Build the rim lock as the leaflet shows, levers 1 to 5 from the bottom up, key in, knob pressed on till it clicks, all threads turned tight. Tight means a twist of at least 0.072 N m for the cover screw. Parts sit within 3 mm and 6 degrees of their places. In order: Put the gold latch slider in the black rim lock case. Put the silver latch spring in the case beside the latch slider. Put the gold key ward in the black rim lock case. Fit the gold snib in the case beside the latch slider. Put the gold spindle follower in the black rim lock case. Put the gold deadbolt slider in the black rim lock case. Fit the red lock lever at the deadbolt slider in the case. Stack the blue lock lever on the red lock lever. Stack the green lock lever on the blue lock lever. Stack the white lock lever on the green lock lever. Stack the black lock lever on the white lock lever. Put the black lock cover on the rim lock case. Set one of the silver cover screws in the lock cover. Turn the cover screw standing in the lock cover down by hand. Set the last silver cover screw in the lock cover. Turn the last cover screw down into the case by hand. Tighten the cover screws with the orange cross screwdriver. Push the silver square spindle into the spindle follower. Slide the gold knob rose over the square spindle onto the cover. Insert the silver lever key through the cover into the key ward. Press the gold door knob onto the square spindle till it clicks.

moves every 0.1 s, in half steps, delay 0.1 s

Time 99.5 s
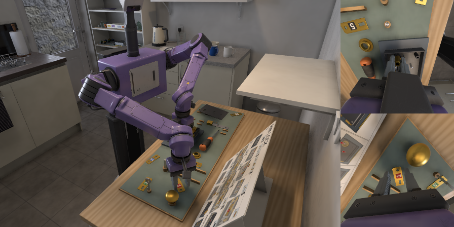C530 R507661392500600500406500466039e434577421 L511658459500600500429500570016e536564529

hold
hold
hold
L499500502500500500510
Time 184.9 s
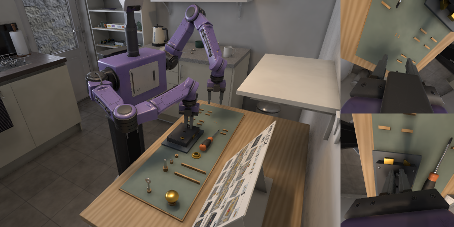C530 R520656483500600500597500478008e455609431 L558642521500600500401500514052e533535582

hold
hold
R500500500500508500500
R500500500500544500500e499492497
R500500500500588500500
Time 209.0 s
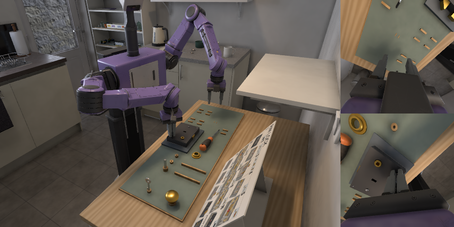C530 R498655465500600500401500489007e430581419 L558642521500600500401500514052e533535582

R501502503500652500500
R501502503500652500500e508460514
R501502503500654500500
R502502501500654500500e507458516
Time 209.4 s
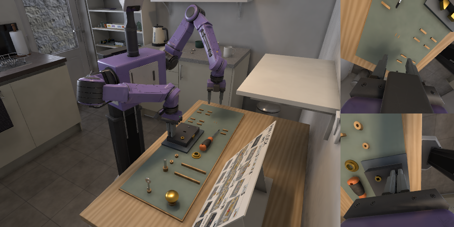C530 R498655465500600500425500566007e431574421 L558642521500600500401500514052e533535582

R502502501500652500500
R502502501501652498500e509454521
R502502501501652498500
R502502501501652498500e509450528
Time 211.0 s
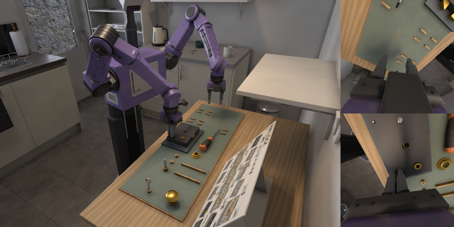C530 R498655465500600500574500433007e442539453 L558642521500600500401500514052e533535582

hold
hold
hold
R500502500499454502510e503502499
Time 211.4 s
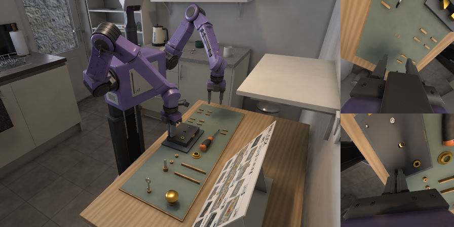C530 R498655465500600500571500430007e442539455 L558642521500600500401500514052e533535582

R500502500499408502508
R500502500500370500500
R500500500500356500500e481536432
R500500500500354500500
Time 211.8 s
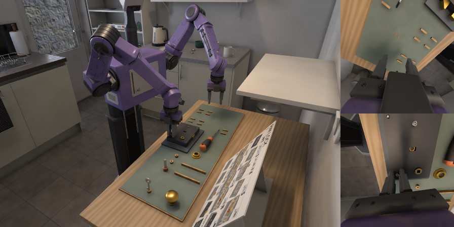C530 R498655465500600500598500480015e440541449 L558642521500600500401500514052e533535582

R500500500500352500500e477552426
R500500500500354500500
R500500500500352500500e478558433
R501500498500352500500
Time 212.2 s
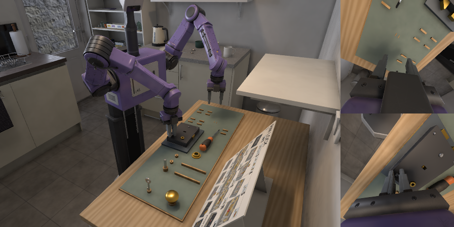C530 R498655465500600500582500557015e437549438 L558642521500600500401500514052e533535582

R501500498500352500500e484558443
R501500498500354500500
R500500500500354500500e486558455
R500500500500354500500
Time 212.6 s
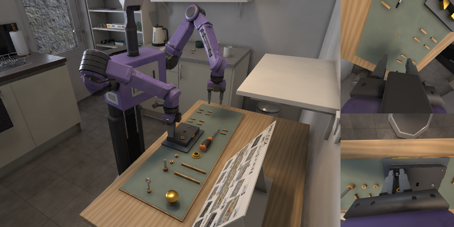C530 R498655465500600500516500599015e435558430 L558642521500600500401500514052e533535582

R500500500500352500500e487558463
R500500500500352500500
R500500500500352500500e490556469
R500500500500352500500
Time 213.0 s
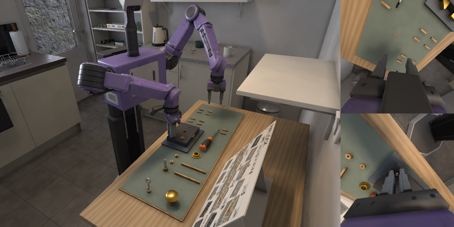C530 R498655465500600500439500579015e433567424 L558642521500600500401500514052e533535582

R500500500500352500500
R501500498500352500500e491550479
R498500499500352500500
R498502499500352500500
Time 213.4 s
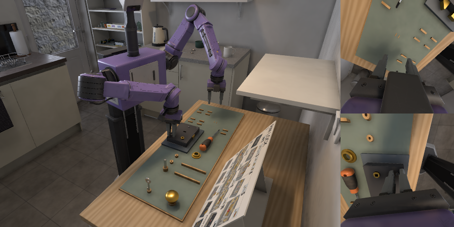C530 R498655465499600500401499510015e432575421 L558642521500600500401500514052e533535582

R500500500500352500500e493546484
R500500500500352500500
R500500500500354500500
R500502500500354500500e494542490
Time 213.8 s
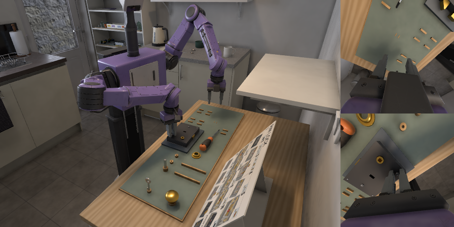C530 R498655465500600500424500435015e431581419 L558642521500600500401500514052e533535582

R500502500500352500500
R500500500501352498500e493546492
R500500500501352498500
R500500500500352500500e496542495
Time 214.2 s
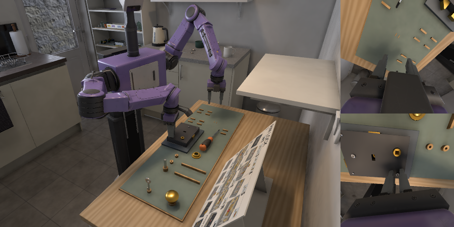C530 R498655465500600500495500400015e430588418 L558642521500600500401500514052e533535582

R500500500500352500500e496546495 Le499500502
R500500500500352500500e497552496
R500500500500360500500
R500502500500398500500
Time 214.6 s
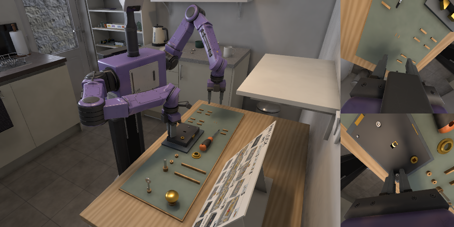C530 R498655465500600500568500427015e429595417 L558642521500600500401500514052e533535582

R500500500500440500500
hold
R500500500500492500485
hold
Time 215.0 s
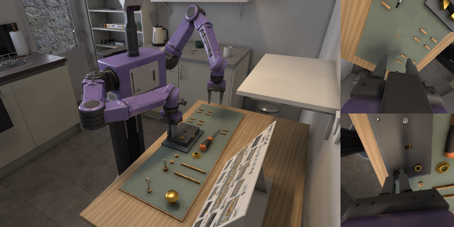C530 R498655465500600500585500447008e429597417 L558642521500600500401500514052e533535582

hold
hold
R500500500500508500500e500504500
R500500500500546500500e500498500
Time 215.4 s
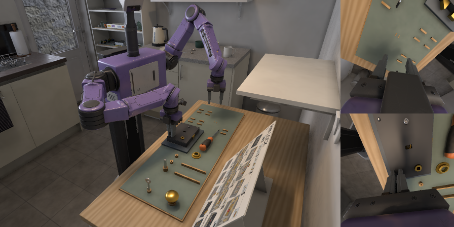C530 R498655465500600500584500446008e429597417 L558642521500600500401500514052e533535582

R500500500500588500500
R500500500500622500500
R500500500500638500500e500466500
R500500500500646500500
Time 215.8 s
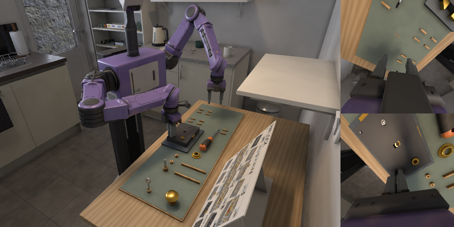C530 R498655465500600500544500410008e429593417 L558642521500600500401500514052e533535582

R500500500500648500500
R500500500500648500500e504462505
R499500502500648500500
R499500502500648500500
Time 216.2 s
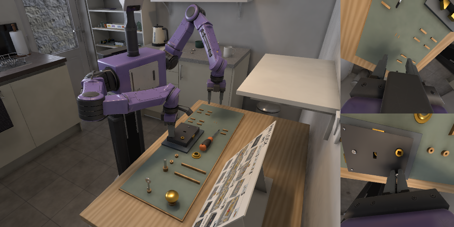C530 R498655465500600500465500406008e430587418 L558642521500600500401500514052e533535582

R499500502500648500500e505462507
R499500502500648500500
R499500502502648501500
R499500502502648501500e505458512
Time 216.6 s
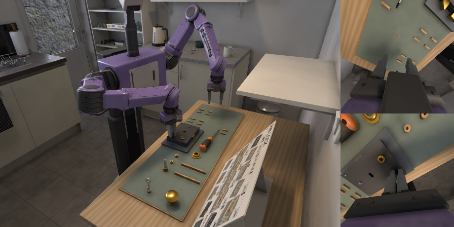C530 R498655465500600500408500461008e431580419 L558642521500600500401500514052e533535582

R499500502500648500500
R501500503500648500500e507462513
R501500503500648500500
R501500503500648500500
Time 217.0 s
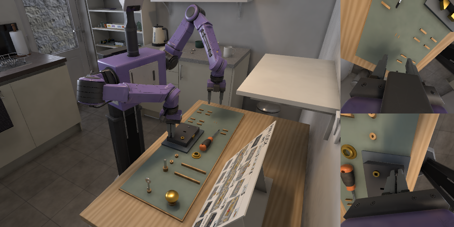C530 R498655465500600500408500540008e431574421 L558642521500600500401500514052e533535582

R501500503500648500500e509454521
R501500503500648500500
R502500501500648500500e510454524
R502500501501648498500
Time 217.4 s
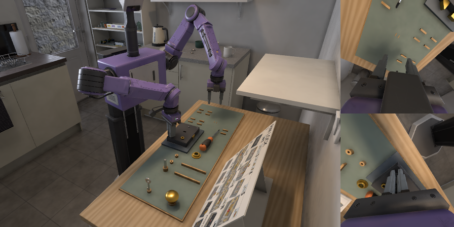C530 R498655465500600500466500594008e433566425 L558642521500600500401500514052e533535582

R502500501501648498500e510450531
R502500501500648500500
R502500501500648500500e513448539
R502500501500648500500
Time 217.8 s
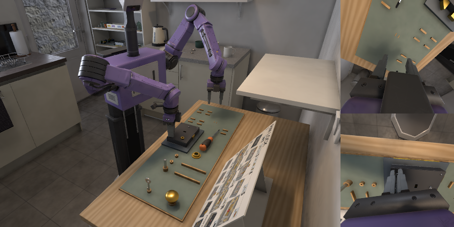C530 R498656465500600500545500589008e435557430 L558642521500600500401500514052e533535582

R502500501500648500500e515446547
R502500501500648500500
R502500501500648500500e518446558
R500500500500648500500
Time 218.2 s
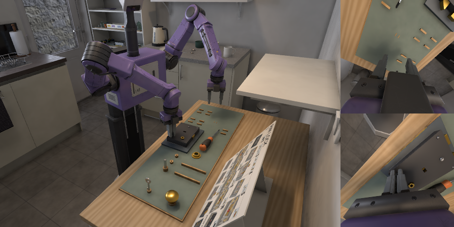C530 R498656465500600501596500529008e438549439 L558642521500600500401500514052e533535582

R500500500498648499500e519450568
R500500500497648501500
R500500500499640502500e529448599
R500500500500602500500
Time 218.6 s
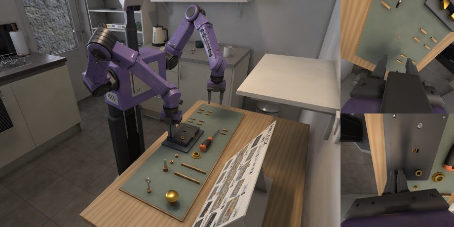C530 R498656465500600501587500451008e441541450 L558642521500600500401500514052e533535582

R500500500498558499500
hold
hold
R500500500500502500500
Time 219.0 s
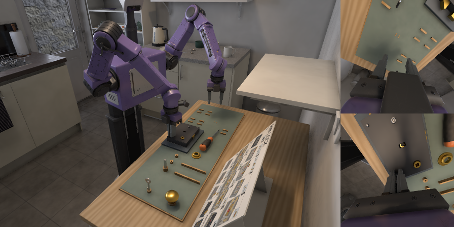C530 R498656465500600500572500431008e443538457 L558642521500600500401500514052e533535582

hold
hold
R500500500500454500510
R500500500500410500507
R500500500500374500500e481532432
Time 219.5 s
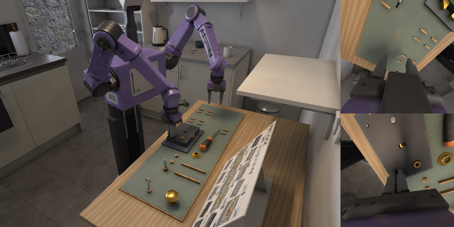C530 R498656465500600500579500439018e442539455 L558642521500600500401500514052e533535582

R498500499500360500500
R499500497500354500500e478548421
R501500498500354500500
R500500500500352500500e480556429
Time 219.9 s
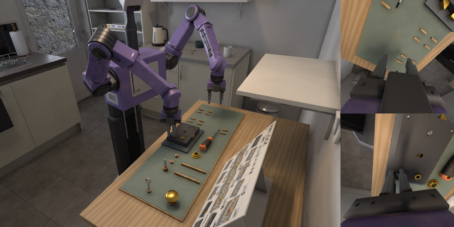C530 R498656465500600500600500510015e439545443 L558642521500600500401500514052e533535582

R500500500500352500500
R500500500500352500500e481558439
R501500498500354500500
R501500498500354500500e484558450
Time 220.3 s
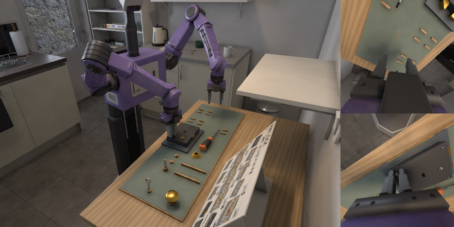C530 R498656465500600500561500579015e436554433 L558642521500600500401500514052e533535582

R501500498500354500500
R500500500500352500500e487556461
R500500500500352500500
R500500500500352500500e489556466
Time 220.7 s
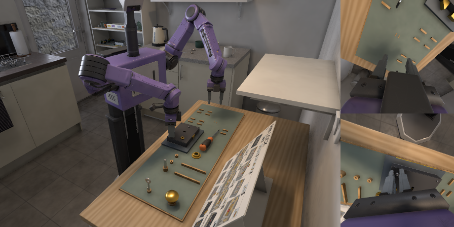C530 R498656465500600500485500599015e434563427 L558642521500600500401500514052e533535582

R500500500500352500500
R500500500500352500500e491552475
R500500500500352500500
R500500500500352500500e491550479
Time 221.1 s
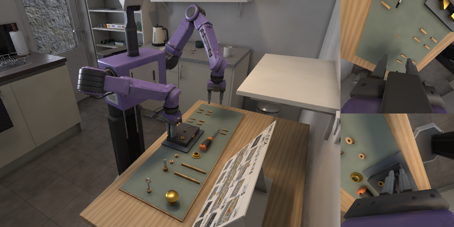C530 R498656465499600500418499557015e432571423 L558642521500600500401500514052e533535582

R500500500500354500500
R498500499500354500500e492550482
R498500499501352498500
R498502499501352498500
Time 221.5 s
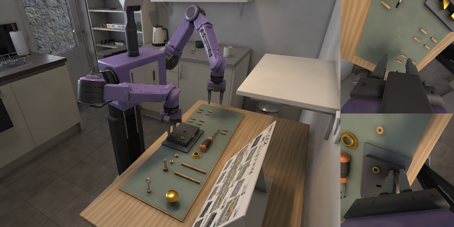C530 R498655465499600500402499480015e431578420 L558642521500600500401500514052e533535582

R500502500500352500500e495546488
R500500500500352500500
R500500500500352500500
R500500500500352500500e495542493
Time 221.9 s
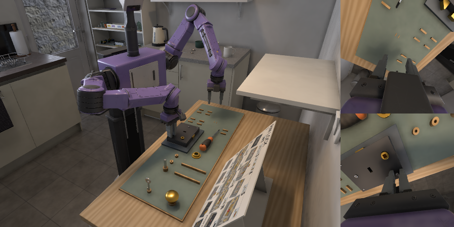C530 R498655465500600500447500415015e430585418 L558642521500600500401500514052e533535581

R500500500500352500500
R500500500500352500500
R500500500500352500500e496542495
R500500500500352500500
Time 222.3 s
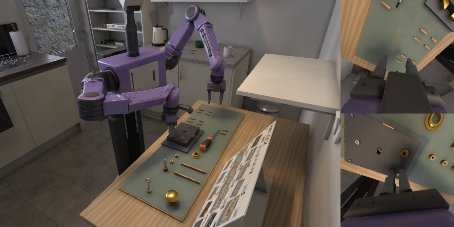C530 R498655465500600500525500403015e430591417 L558642521500600500401500514052e533535582

R500500500500360500500
R500500500500398500500
R500500500500442500500
hold
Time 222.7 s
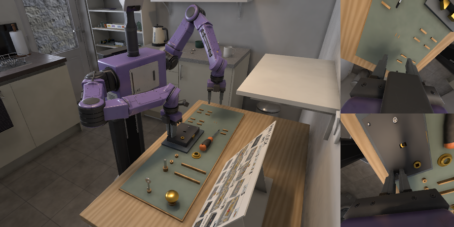C530 R498655465500600500581500442015e430595417 L558642521500600500401500514052e533535582

R500500500500492500485
hold
hold
hold
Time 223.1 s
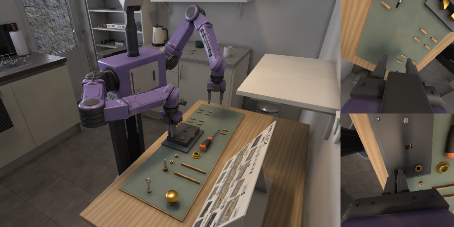C530 R498655465500600500585500447008e429595417 L558642521500600500401500514052e533535582

R500500500500508500500e499506497
R500500500500546500500e500496500
R500500500500588500500
R500500500500622500500
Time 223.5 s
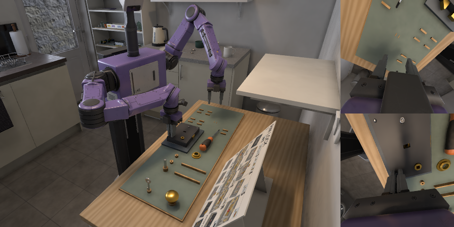C530 R498655465500600500573500432008e430595417 L558642521500600500401500514052e533535582

R500500500500638500500e502468501
R500500500500644500500 Le499500502
R500500500500648500500
R500500500500648500500
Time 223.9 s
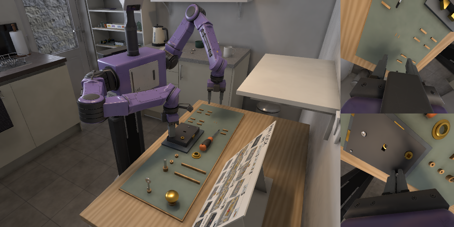C530 R498655465500600500505500400008e430590417 L558642521500600500401500514052e533535581

R500500500500648500500
R499500502500648500500e504454509
R499500502500648500500
R499500502500648500500e506460510
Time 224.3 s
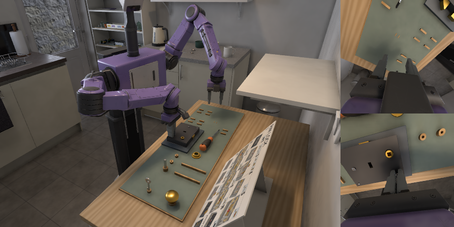C530 R498655465500600500431500428008e430582419 L558642521500600500401500514052e533535582

R499500502500648500500
R499500502500648500500e507460513
R499500502500648500500
R499500502500648500500e507460516
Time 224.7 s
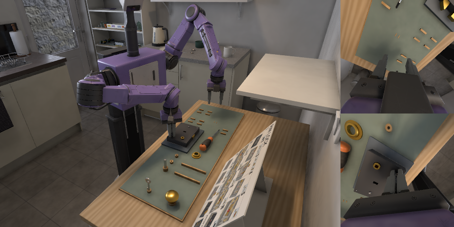C530 R498656465500600500400500500008e431575421 L558642521500600500401500514052e533535582

R501500503500648500500
R501500503502648501500
R501500503502648501500e510452524
R502500501502648501500
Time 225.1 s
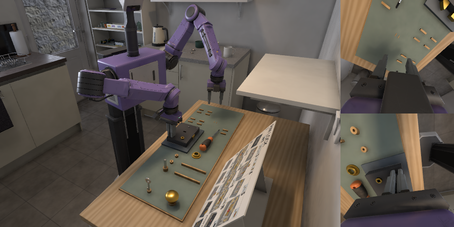C530 R498656465500600500431500573008e433568424 L558642521500600500401500514052e533535582

R502500501500648500500e510454526
R502500501500648500500
R502500501500648500500e513450535
R502500501500648500500
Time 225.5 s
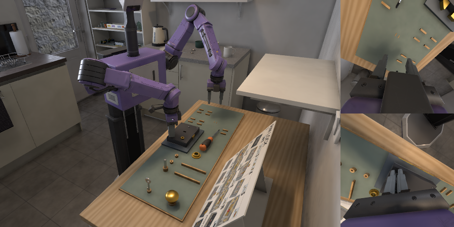C530 R498656465500600500506500600008e434560429 L558642521500600500401500514052e533535582

R502502501500648500500e514446545
R502500501500648500500
R502500501500648500500e518446554
R502502501500648500500
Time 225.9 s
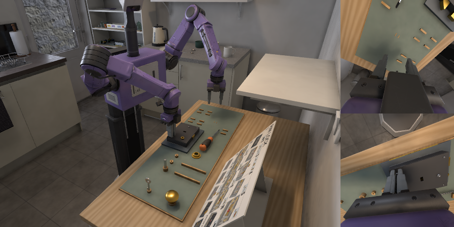C530 R498656465500600500576500565008e437551436 L558642521500600500401500514052e533535582

R500502500500648500500e520448562
R500502500500648500500
R500500500498648499500e522454572
R500500500499648502500
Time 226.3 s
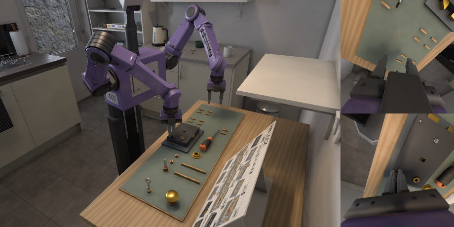C530 R498656465500600501599500489008e440543447 L558642521500600500401500514052e533535581

R500502500499640502500
R500500500500602500500
R500500500498560499500
hold
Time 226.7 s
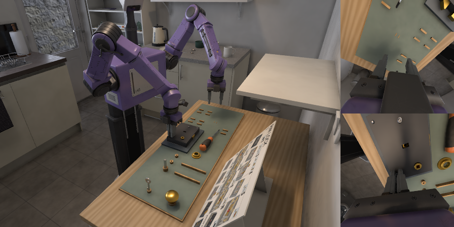C530 R498656465500600500574500433008e443538457 L558642521500600500401500514052e533535582

hold
hold
hold
R500500500500454500510
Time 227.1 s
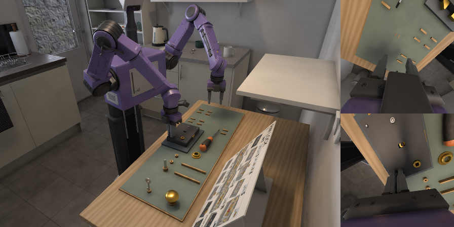C530 R498656465500600500571500430008e443537458 L558642521500600500401500514052e533535582

R500500500500408500508
R500502500500372500500e483532433
R500502500500358500500
R501500498500354500500e477548423
